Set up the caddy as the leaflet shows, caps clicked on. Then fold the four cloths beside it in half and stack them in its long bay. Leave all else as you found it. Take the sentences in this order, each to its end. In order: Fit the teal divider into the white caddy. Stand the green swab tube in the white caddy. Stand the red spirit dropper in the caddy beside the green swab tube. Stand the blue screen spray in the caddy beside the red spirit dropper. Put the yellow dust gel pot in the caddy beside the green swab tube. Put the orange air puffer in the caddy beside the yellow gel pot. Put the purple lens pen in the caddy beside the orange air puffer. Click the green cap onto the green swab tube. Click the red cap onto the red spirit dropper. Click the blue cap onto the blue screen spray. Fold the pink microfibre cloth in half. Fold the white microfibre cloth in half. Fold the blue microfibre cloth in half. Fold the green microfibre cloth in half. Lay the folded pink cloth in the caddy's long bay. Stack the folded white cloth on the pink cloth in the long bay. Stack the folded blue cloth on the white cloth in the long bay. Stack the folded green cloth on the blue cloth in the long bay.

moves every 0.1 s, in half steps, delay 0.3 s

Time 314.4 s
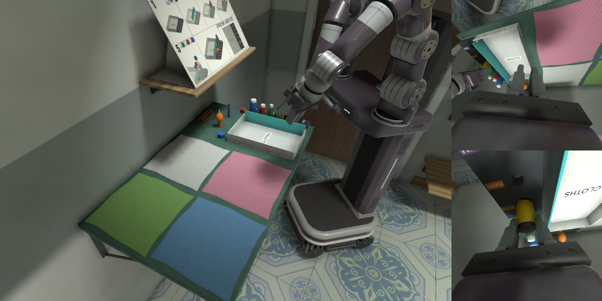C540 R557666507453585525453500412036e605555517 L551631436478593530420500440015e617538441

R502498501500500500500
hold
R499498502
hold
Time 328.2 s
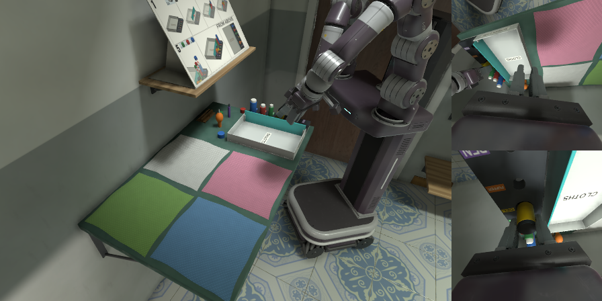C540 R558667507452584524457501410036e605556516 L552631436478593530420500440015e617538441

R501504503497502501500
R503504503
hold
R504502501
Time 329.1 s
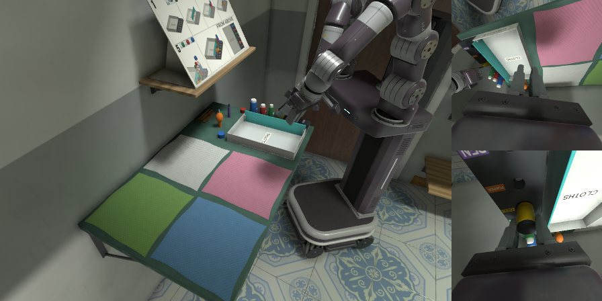C540 R558667507451584523456499410036e606556517 L551631436478593530420500440015e617538441

R501504503500498500500
R501506503
hold
R501504503
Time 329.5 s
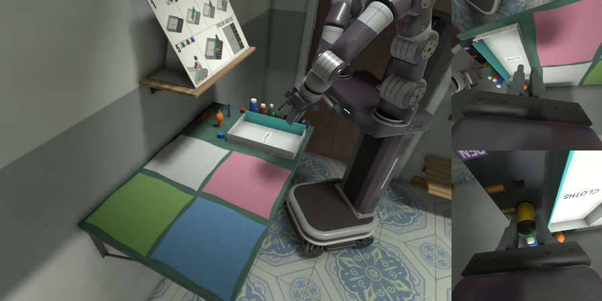C540 R558667507451584524455500411036e606556517 L551631436478593530420500440015e617538441

R499504502499498497500
R499504504498494499500
hold
R499502504498502499500
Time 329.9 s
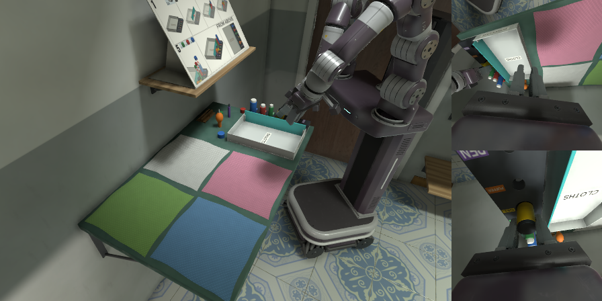C540 R558667507451584524455500411036e606557517 L551631436478593530420500440015e617538441

R497504503501508498500
hold
R499504502500498500500
R500502500498494499500
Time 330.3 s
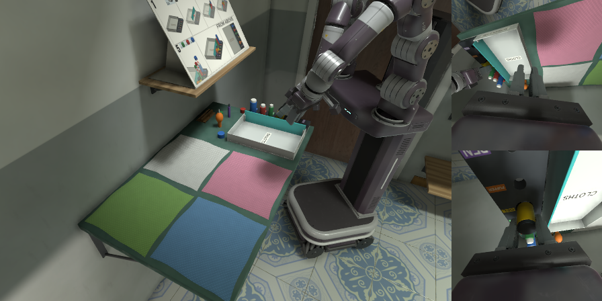C540 R558667507451584523457499410036e606556517 L552631436478593530420500440015e617538441

R498502499498494499500
R497504501498498499500
R499504502500504500500
R499504502500506500500
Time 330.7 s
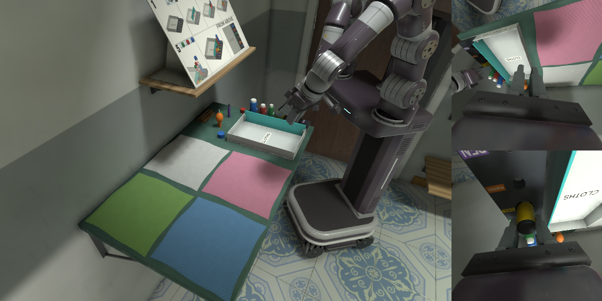C540 R558667507451584523457500410036e606556517 L551631436478593530420500440015e617538441

R497502501498502499500
R497502501498496499500
R499504504500492500500
R499504504499496502500
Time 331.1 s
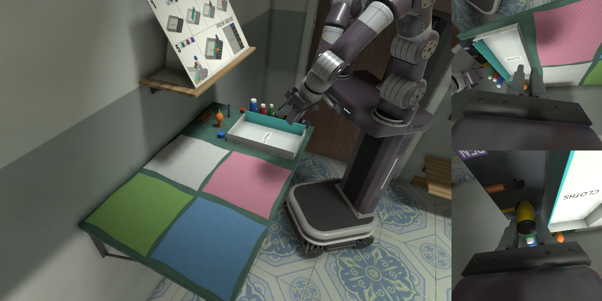C540 R557667507452584525455500411036e606556517 L551631436478593530420500440015e617538441

R501504504497504501500
R501504504498508499500
R500504506
R501504504501496498500
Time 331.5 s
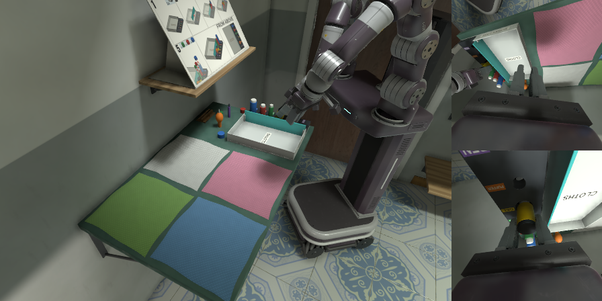C540 R557667507451584523457500410036e606556517 L552631436478593530420500440015e617538441

R503502503500492500500
R503502503500494500500
hold
hold
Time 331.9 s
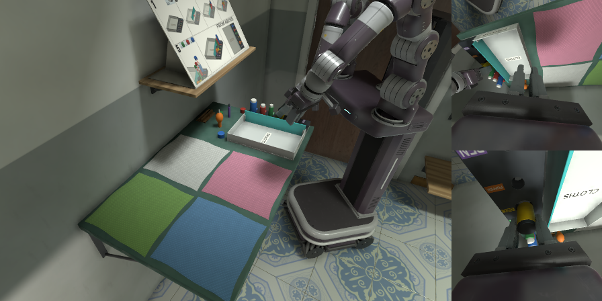C540 R557667507451584524456499410036e606556517 L551631436478593530420500440015e617538441

hold
R503502503499502497500
R506502502499504497500
R506502500498504495500
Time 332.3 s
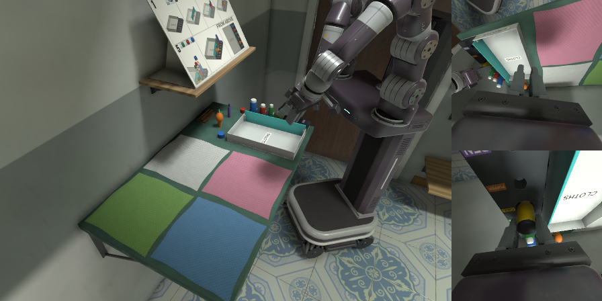C540 R558667507451584522458499409036e606556518 L551631436478593530420500440015e617538441

R506500500496502492500
R504502501495500490500
R501502503494500487500
R501504503494500487500
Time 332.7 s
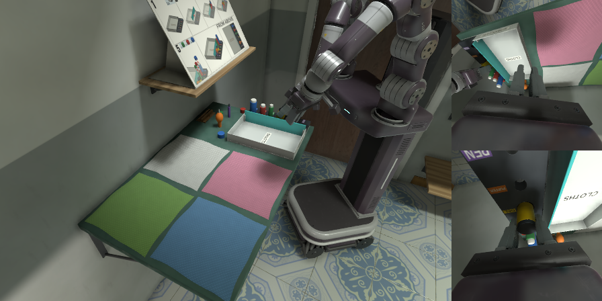C540 R558667507453586523456500410036e606556517 L551631436478593530420500440015e617538441

R502498501499500502500
R502500501501500503500
R502500501500500500500
hold
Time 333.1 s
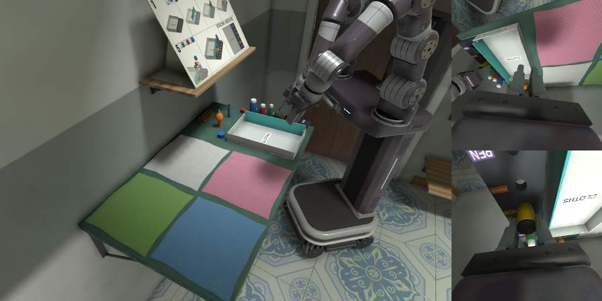C540 R559667507458589520456499410036e605554519 L551631436478593530420500440015e617538441

hold
hold
hold
R502500501499500497500
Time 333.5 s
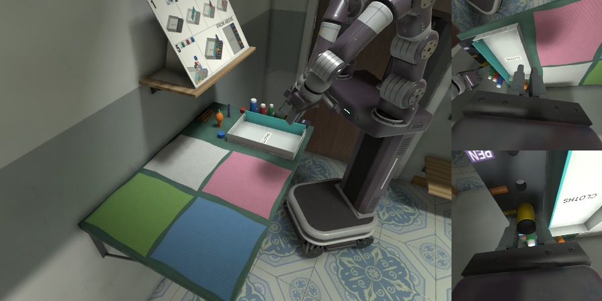C540 R559667507458589520456499410036e605554519 L551631436478593530420500440015e617538441

hold
R504500499
R504500499499500497500
R503498499498500495500
R500498500496500494500
R499500502496500494500
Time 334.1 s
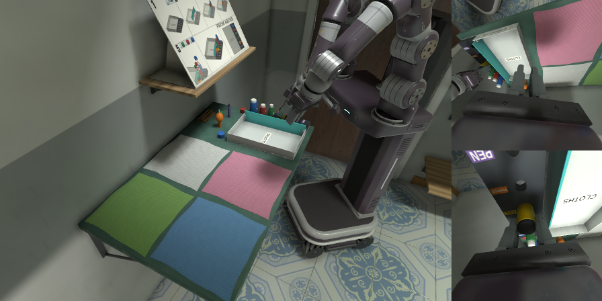C540 R559667507459589520456500410036e605554519 L551631436478593530420500440015e617538441

R499500504498500493500
R499500502498500493500
R499500502496500492500
R499502502496500494500
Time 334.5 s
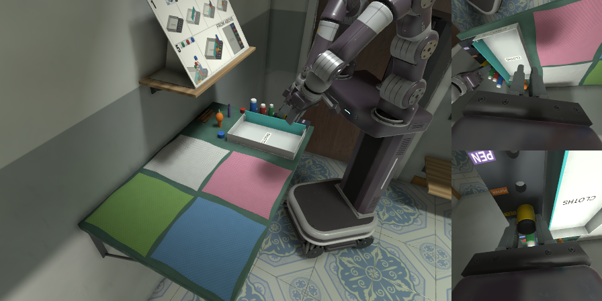C540 R559668507464592517456499410036e603553519 L551631436478593530420500440015e617538441

R499502504496500494500
R499500504496500492500
R499500502496500492500
R499502502498500495500
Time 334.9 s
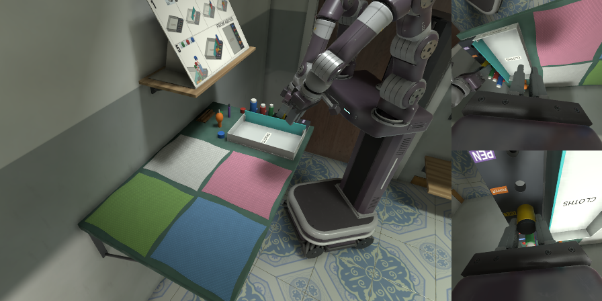C540 R558668507468594515456500410036e601552519 L551631436478593530420500440015e617538441

R499502502498500495500
R501504503
R501506503499500497500
R501506503
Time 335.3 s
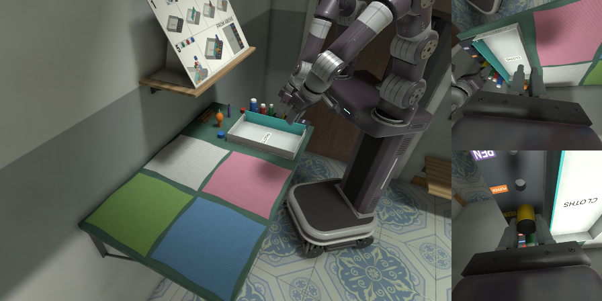C540 R558669507473596513456500410036e597552519 L551631436478593530420500440015e617538441

R501506503
R502506501
R502506501
R502506501
